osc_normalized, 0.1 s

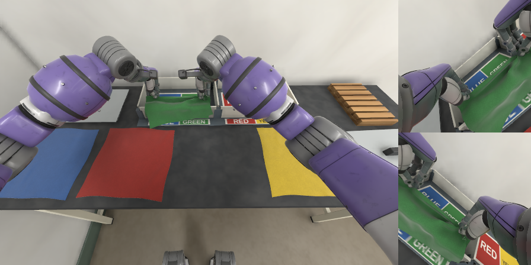R 617 -7 88, 1 0 -100, 99 17 1, 0, tips 17 38 124, 21 51 126, 3 46 124, -13 47 121. L 615 164 88, 1 1 -100, -99 13 -1, 0, tips 16 -43 123, 22 -52 126, 7 -49 125, -12 -47 122. Base. Head 0 54. Camera 170 0 468, 58 0 -81, 0 -100 0

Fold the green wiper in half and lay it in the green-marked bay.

[0.020, 0.001, -0.025, 0.000, 0.000, 0.000, 1.00, 0.000, 0.000, 0.000, 0.000, 0.000, 0.000, 0.000, 0.000, 0.000, 0.000, 0.000, 0.000, 0.021, 0.000, -0.025, -0.001, -0.005, 0.006, 1.00, 0.000, 0.000, 0.000, 0.000, 0.000, 0.000, 0.000, 0.000, 0.000, 0.000, 0.000, 0.000, 0.000, 0.000, 0.000, 0.000, 0.000]
